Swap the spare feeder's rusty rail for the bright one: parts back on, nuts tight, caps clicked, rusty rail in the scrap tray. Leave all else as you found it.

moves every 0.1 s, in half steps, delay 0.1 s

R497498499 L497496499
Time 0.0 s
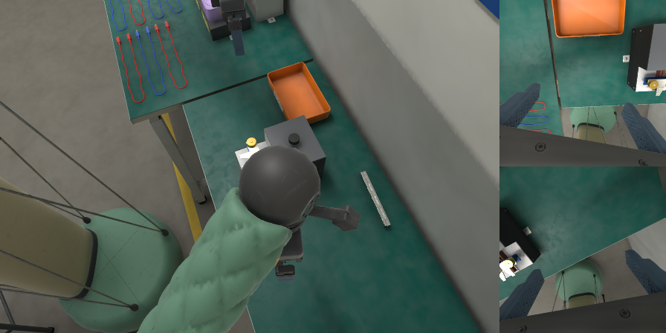C562 R501641291500600500506500400110e419629205 L481639410500600500506500400110e395590503

B502503500
B508510500
B516519500
B521525500
B522527500
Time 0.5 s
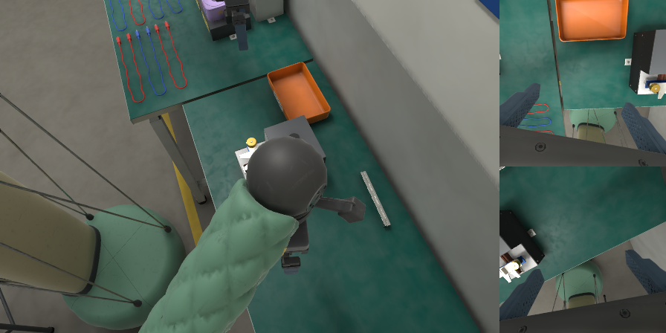C562 R504641295500600500506500400110e422629209 L484638414500600500506500400110e398590507

B518523500
B511514500
hold
hold
L491490484
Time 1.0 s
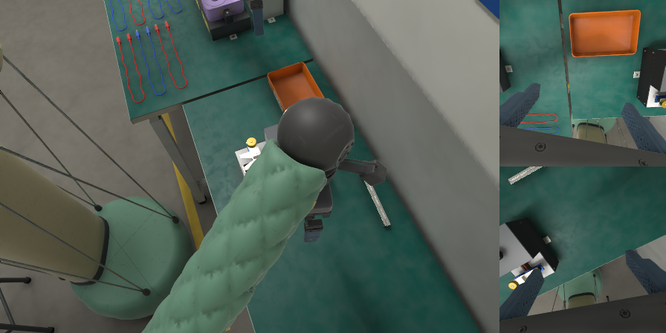C562 R511641306500600499506499400110e429629218 L491639425500600499507499400110e405589517

hold
hold
hold
hold
hold
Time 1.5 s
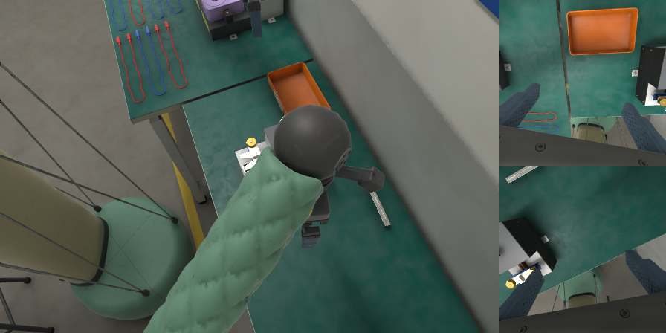C562 R511641305500600500506500400110e429629219 L491639423500600500506500400110e405590516

hold
hold
R513494514511500491500e512490502 L495500483500504500460
R531492537521500482500e516484497 L496510471500508500460
R541490550526500480500e510494504 L496522450500516500460
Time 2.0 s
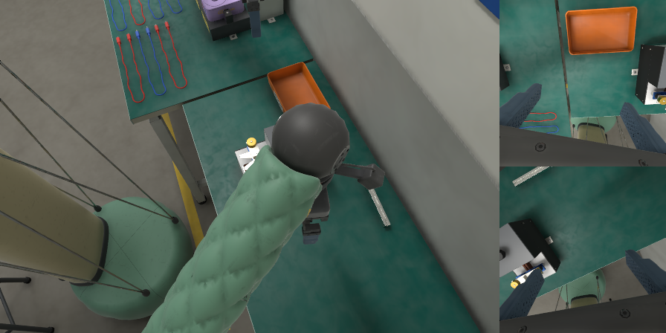C562 R512640307504600504506504400110e429629218 L490639422500600500505500400095e405590516

R541490546526502480500 L494530431500524500460
R537490521521508489500 L491536413500528500465
R535488491517514499500 L487538403500530500500
R537484475518520506500 L485540398500532500500
R540484472518522507500 L487538399501532497500
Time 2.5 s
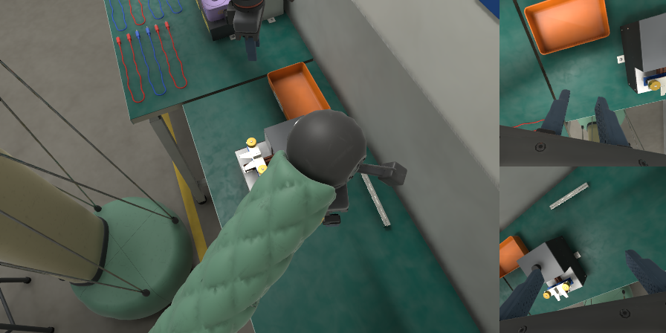C562 R523638313513597522501522402110e429629219 L488648402499600500482500402035e414597506

R543484473519524509500 L489540398499534498500
R544484475519522509500 L488542401500534500500
R544484475518522507500 L489542403500532500500
R546484474518524507500 L486540401500532500500e546538424
R544484475518524507500 L488536411499530498500e539534429
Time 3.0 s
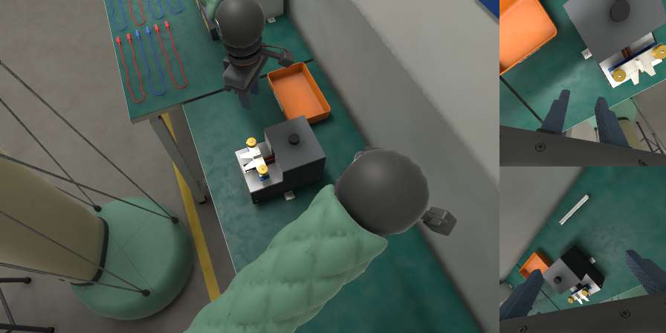C562 R535635306512593536479538410110e430630221 L486660376500600500454500411035e427606490

R544484477518522507500 L489532422499526498500e535528435
R544482477518522507500 L493522442499520498500
R544482477518524507500 L493514464500512500500
R544482477518524507500 L496506484
R543482479518522507500 L496500495
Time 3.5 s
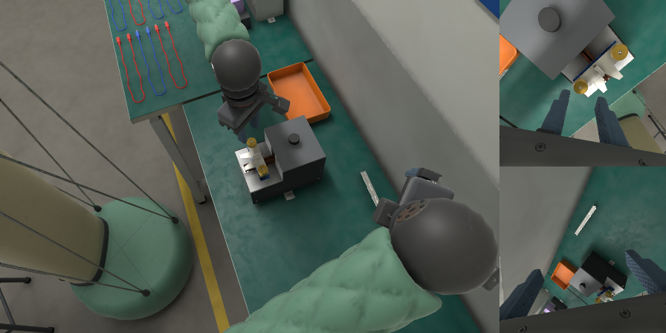C562 R547631299514586548458549424110e432631224 L484667360500600501439501421035e434612477

R543482479516522506500
R537484480513520505500
R529488486510516504500
R518490490508510503500
R507492497
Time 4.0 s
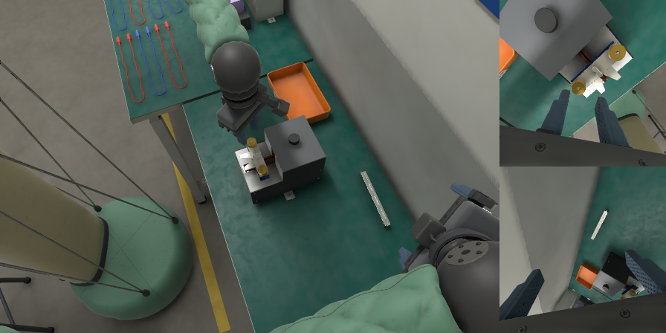C562 R557629294518580557443555439110e434631228 L484667360500600500439500421035e434612476

hold
hold
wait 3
R497494503 L497496503
R495494504
L497496503
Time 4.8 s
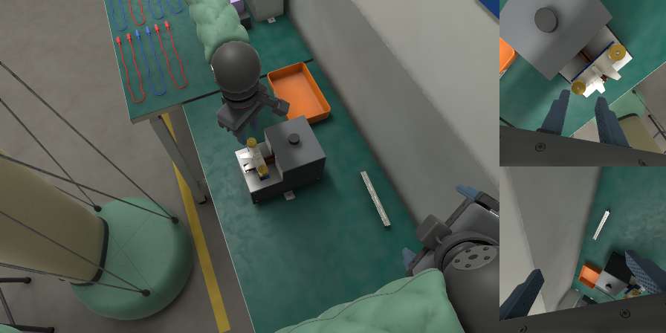C562 R558628293518580557443556440110e435631228 L484667360500600500439500421035e434612476

hold
hold
L498506505500496500500
L499520509498490501500
L501538508498488501500
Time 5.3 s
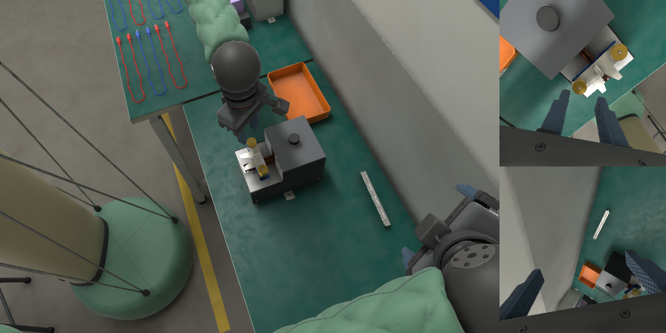C562 R558628293518580557443556440110e435631228 L484668361500600500440500420035e434612476

L501548508500490500500
L500542504500494500500
L499532503
L498516501
hold
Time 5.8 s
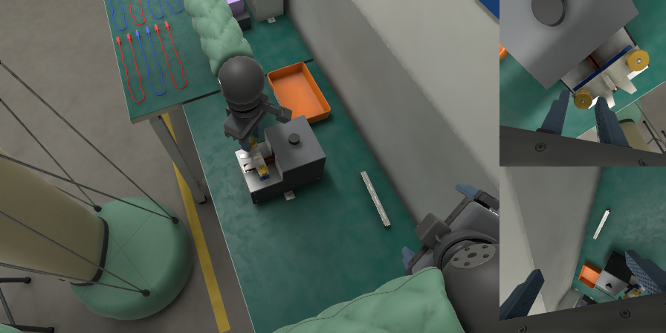C562 R558628294518580557443556440110e435631228 L485678362499600500445499416035e431616476

hold
hold
L499496503500500500465
hold
hold
hold
